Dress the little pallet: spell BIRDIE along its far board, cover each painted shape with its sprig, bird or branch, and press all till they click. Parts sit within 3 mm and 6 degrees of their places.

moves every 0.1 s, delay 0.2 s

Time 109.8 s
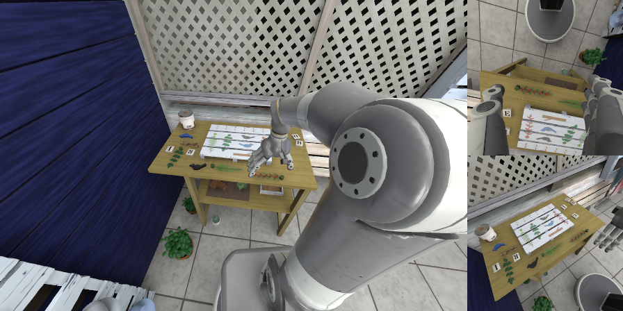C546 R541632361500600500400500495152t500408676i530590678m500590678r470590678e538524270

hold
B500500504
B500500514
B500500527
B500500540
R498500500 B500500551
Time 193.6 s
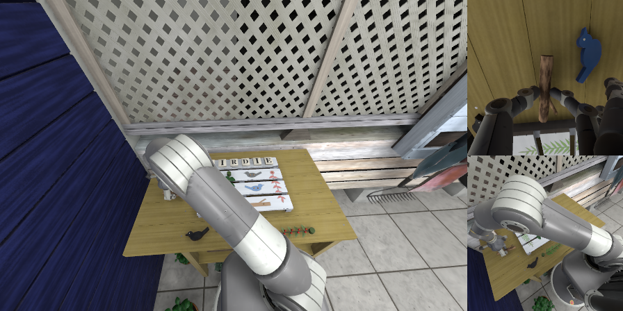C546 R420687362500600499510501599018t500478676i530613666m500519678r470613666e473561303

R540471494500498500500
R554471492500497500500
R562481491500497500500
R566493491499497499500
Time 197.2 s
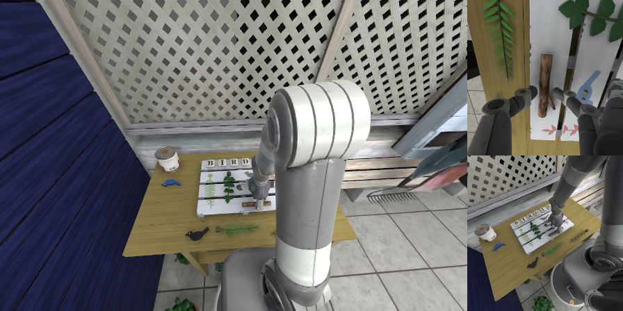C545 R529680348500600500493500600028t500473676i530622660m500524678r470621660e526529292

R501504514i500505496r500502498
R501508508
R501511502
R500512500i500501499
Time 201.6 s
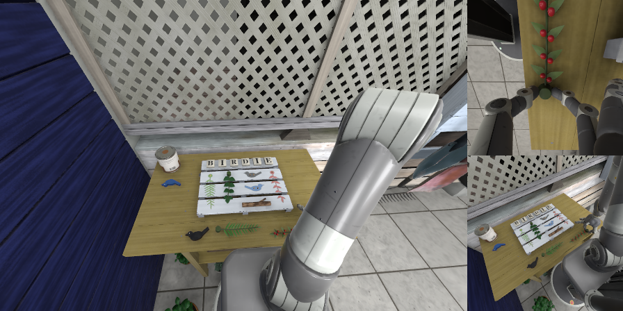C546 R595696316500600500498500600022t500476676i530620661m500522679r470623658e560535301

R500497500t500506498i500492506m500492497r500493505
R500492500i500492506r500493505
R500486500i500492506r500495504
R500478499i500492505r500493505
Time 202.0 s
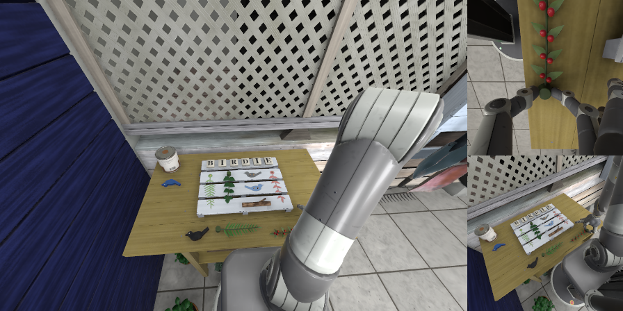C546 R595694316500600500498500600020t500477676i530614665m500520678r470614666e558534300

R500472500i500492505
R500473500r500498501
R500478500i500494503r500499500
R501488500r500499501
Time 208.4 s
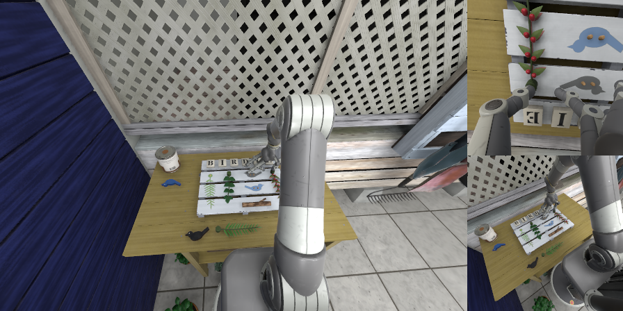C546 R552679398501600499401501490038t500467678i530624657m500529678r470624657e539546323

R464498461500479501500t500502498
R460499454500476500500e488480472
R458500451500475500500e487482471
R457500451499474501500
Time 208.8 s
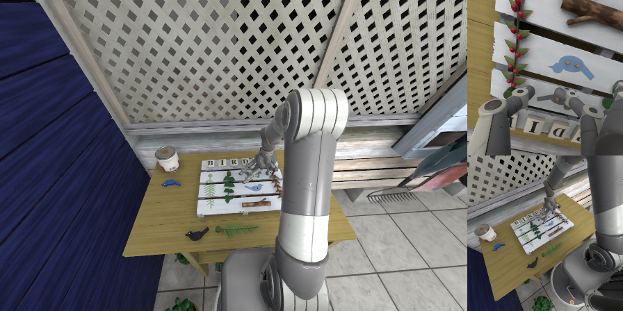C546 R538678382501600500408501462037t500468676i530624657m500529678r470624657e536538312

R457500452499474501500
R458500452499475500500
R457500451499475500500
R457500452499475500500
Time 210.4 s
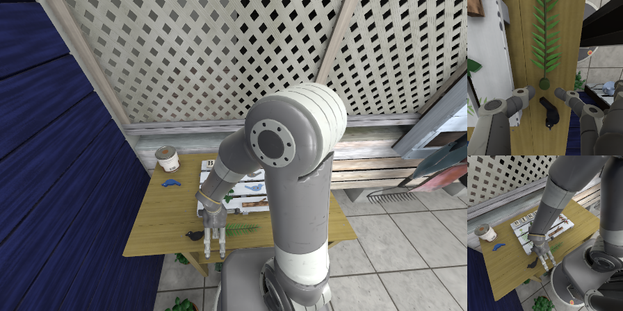C546 R481686318500600500500500400037t500469676i530624657m500529678r470624657e519530291

hold
R500507500
R500515501500499500500
R500518501
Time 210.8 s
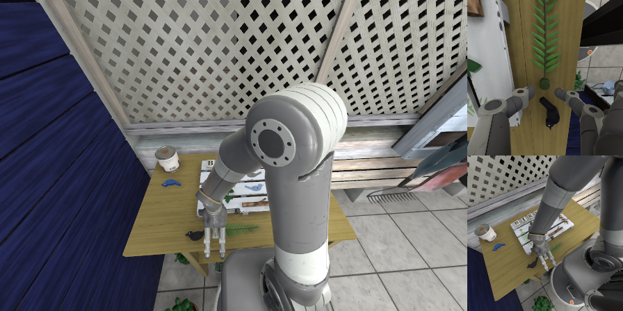C545 R481687318500600500500500400037t500469676i530624657m500529678r470624657e518530292

R500517501t500505500m500496500
R500513499t500512500m500489500
R501509500t500504499i500499502m500496499r500499502
R500504500t500503500i500501500m500498500r500501500
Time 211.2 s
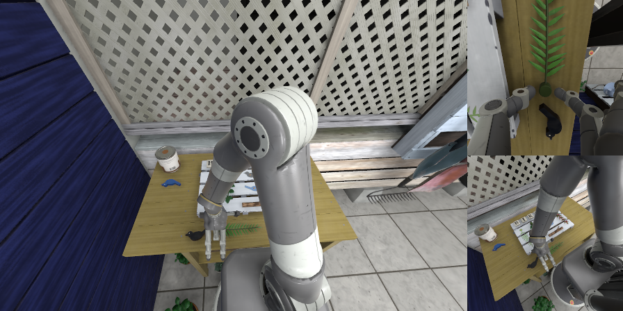C546 R481694318500600499501499400030t500472676i530624657m500525678r470624657e513534298

Rt500501500m500499500
Rt500505499i500499501m500494499r500498502
R501500500t500506499i500494505m500491498r500494505
Rt500501500i500500499m500499500r500501499
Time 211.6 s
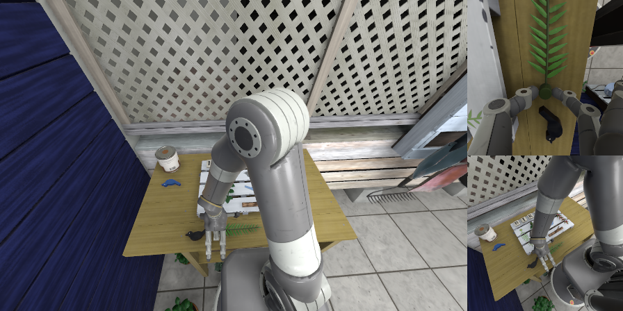C546 R481695318500600500501500400021t500476676i530625657m500521678r470624658e513535299

Rt500503499i500499500m500496499r500501499
R500499500t500505498i500494504m500494498r500496503
R500497500r500492506
R500492500m500492498
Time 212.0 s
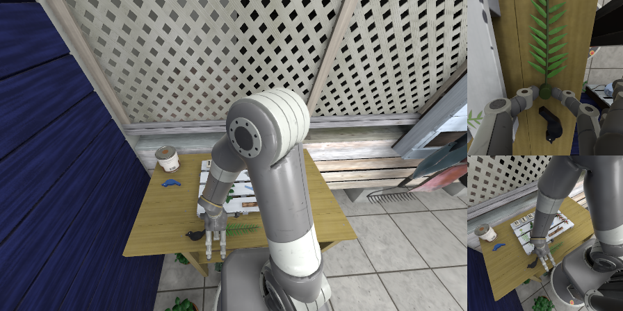C546 R481695318500600500501500400020t500477676i530619661m500521678r470621660e513535299

R500486500i500493505r500492506
R500478500i500493505r500492505
R500472500i500493505r500492505e517486474
R500473500i500493504r500492505
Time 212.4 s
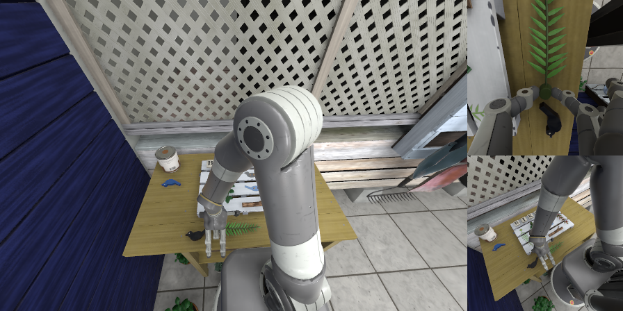C546 R481687318500600500501500400020t500478675i530611667m500521678r470610668e518531294

R500478499i500493504r500492504
R500488500i500493504r500493504
hold
Ri500496503
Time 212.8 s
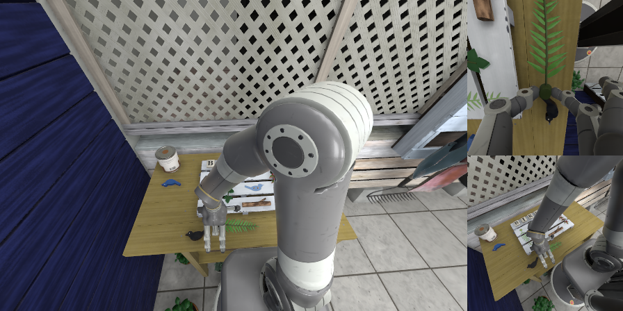C545 R481680318500600500501500400020t500478675i530604671m500521678r470602672e523527285

R500500500
R500498501500501500500
R498490509500505500500
R496481520500511500500
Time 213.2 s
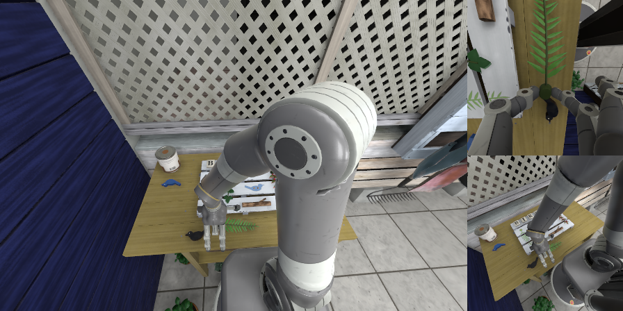C546 R481679318500600500500500400020t500478675i530601674m500521678r470601673e523527285

R492477537500521500500
R489478550500530500500
R487487559500534500500
R486497562500535500500
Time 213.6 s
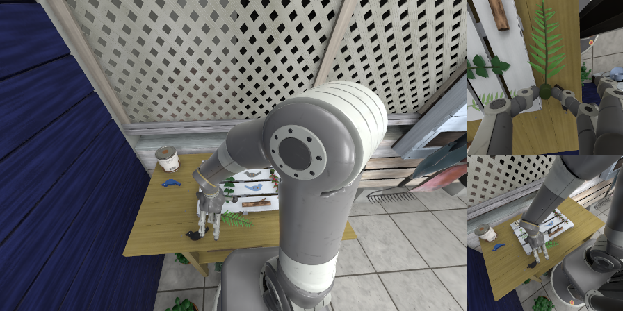C545 R477670334500600500470499405020t500478675i530600674m500521678r470601673e524528286

R486501562500535499500
R487501561501536499500
R487500561501536500500
R486500561501535500500
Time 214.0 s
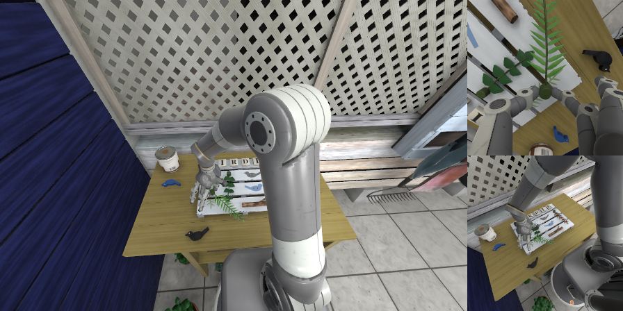C546 R471669364501600499419500441020t500478675i530600674m500521678r470601673e517535303

R487502559501534500500
R487505555501531500500e478526527
R490507540502523500500
R494509524502514500500
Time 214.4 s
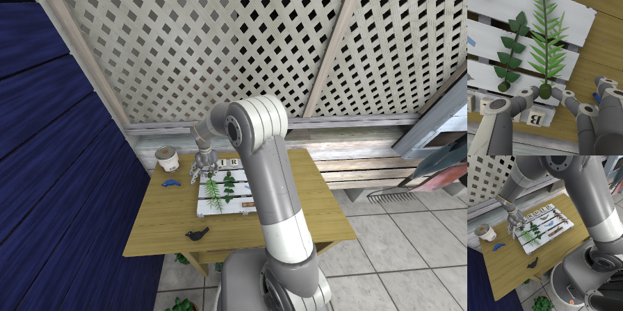C546 R466670387501600498402500482020t500478675i530600674m500521678r470601673e508547317

R498514511501507501500
R499518503
R499520500
R500519499
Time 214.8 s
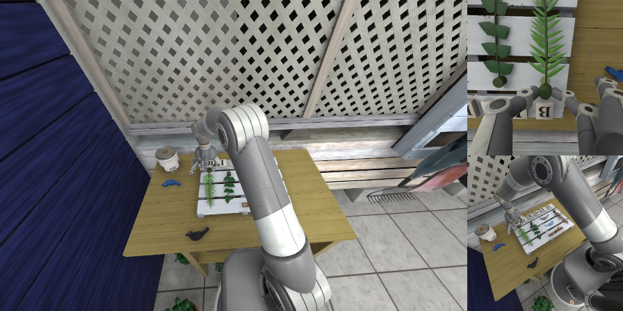C546 R464677394500600499400500497020t500478675i530600674m500521678r470601673e504553322

R500515499
R500510499
R500508499
R500507500
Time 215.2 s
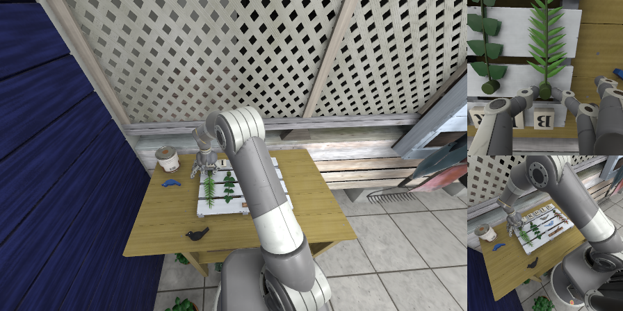C546 R464683394500600499400500496020t500478675i530600674m500521678r470601673e503556325

R500504500
R500501500
hold
hold
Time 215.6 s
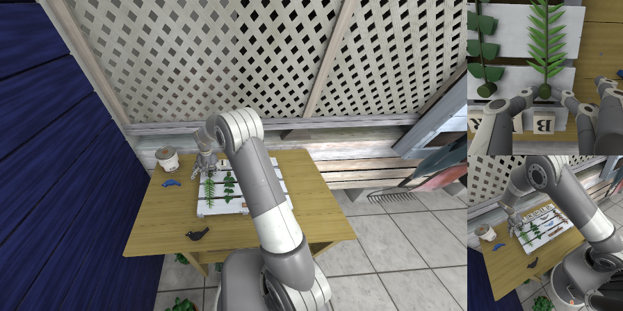C546 R464685394500600499400500496020t500477676i530600674m500520678r470601673e503557325

R500501500500498500500
R500501500500497500500t500503499m500495498
Rt500501500m500498500
R500501500500499500500t500499500m500501500
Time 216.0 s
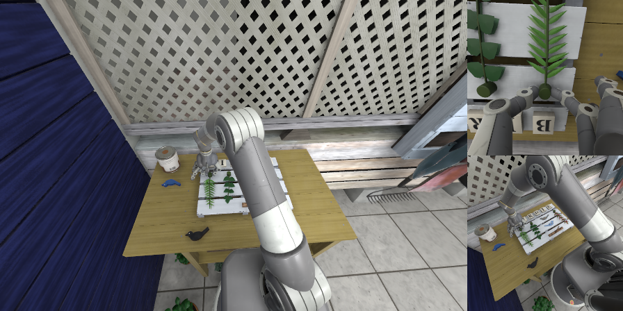C546 R464685394500600500400500494020t500477676i530600674m500520678r470601673e503557325

Rt500498500m500502500
R500500500t500497500m500504500
Rt500496500m500505500
Rt500494500i500512493m500507500r500512493
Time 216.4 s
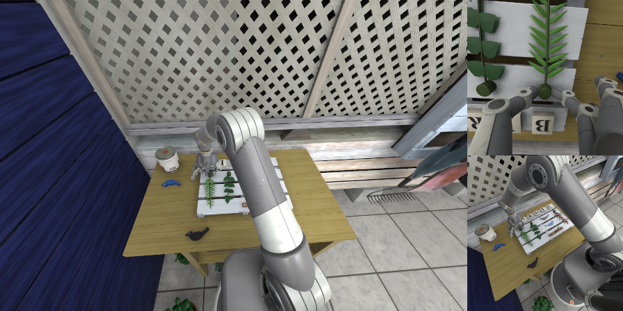C546 R464685394500600499400500493024t500474676i530600674m500522678r470601673e503557326

Rt500496500i500516490r500518489
Rt500497500i500516489r500519488
Ri500514490r500513490
Ri500510492r500507494
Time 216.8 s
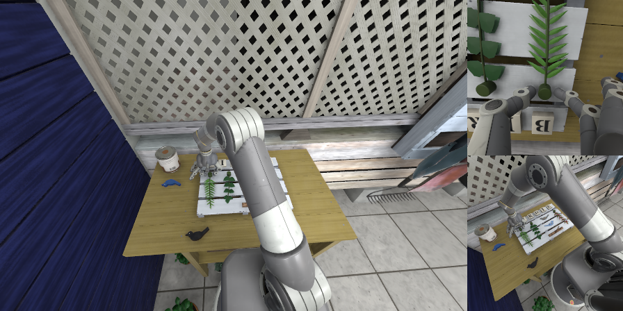C546 R464685394500600499400500493036t500470676i530616664m500528678r470619662e503557325

R500497500r500504496
R500488500i500503497r500503497
R499480500r500505496
R493483499i500501499r500503497
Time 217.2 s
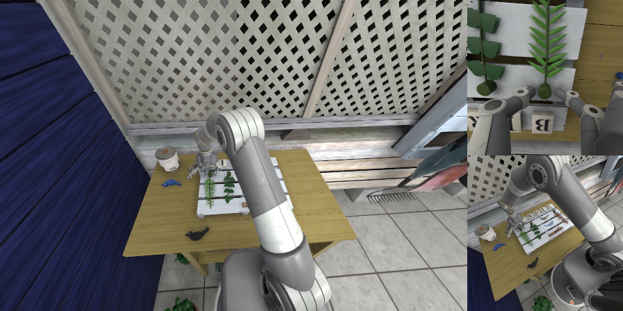C546 R464683394500600499400500493036t500469676i530623658m500529678r470620661e504556324

R486491499
R482498499r500505496
R484503498r500505496
R491508499
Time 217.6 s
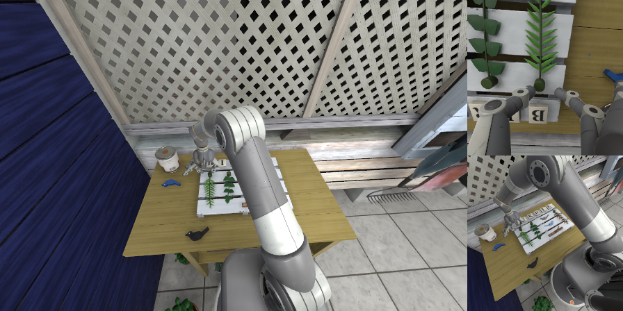C546 R458678394500600499400500493036t500469676i530625657m500529678r470620661e502555323

R498511500
R500512500
R499516500r500501499
R499516500
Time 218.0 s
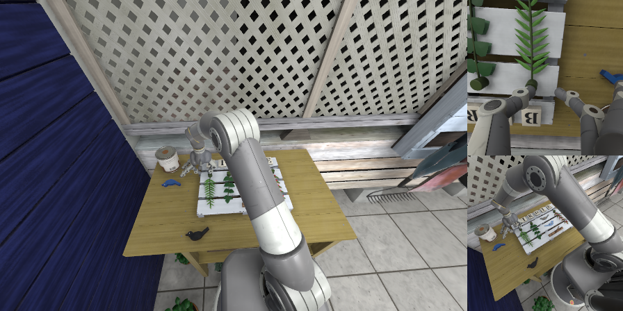C545 R456680394501600500400501493036t500470675i530624657m500529678r470624658e500557325

hold
hold
R499503500t500498502
R498493500499498503500t500492503m500506500
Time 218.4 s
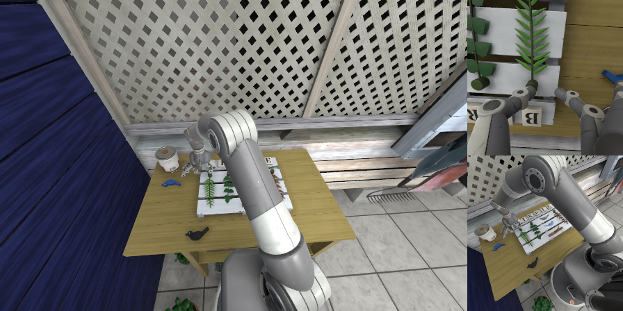C545 R456681394502600500400502493036t500470674i530624657m500529678r470625657e498558325

R492489499500493502500t500492502
R483490497500486502500t500495500
R465496495500473501500t500498499m500502500
R451500495500461500500t500500499
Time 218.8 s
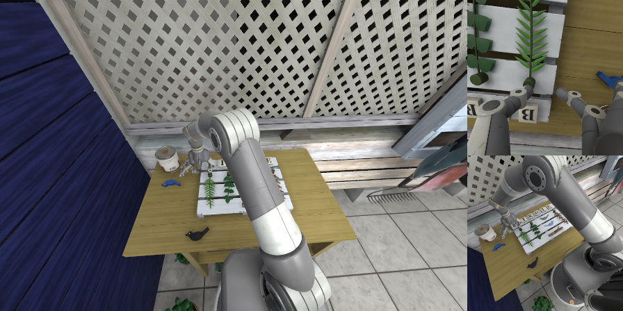C545 R452677393500600500402500482048t500463677i530624657m500534678r470625657e499557324

R443501493500455500500
R441500492500454501500t500501500e476526506
R441500492500454501500
R442500493500454500500
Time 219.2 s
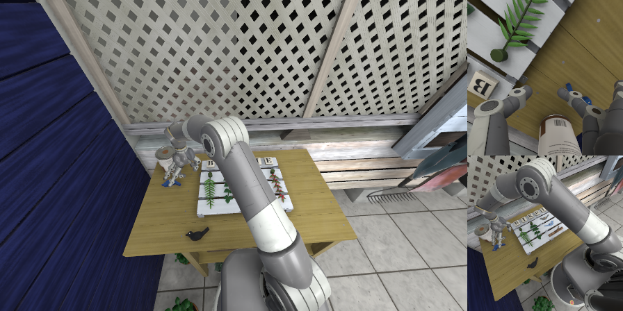C546 R425677390500600499441500420048t500463676i530624657m500534678r470625657e491566327

R449500494500459500500
R459501495500468501500
R476500497501481501500
R490500499501491501500
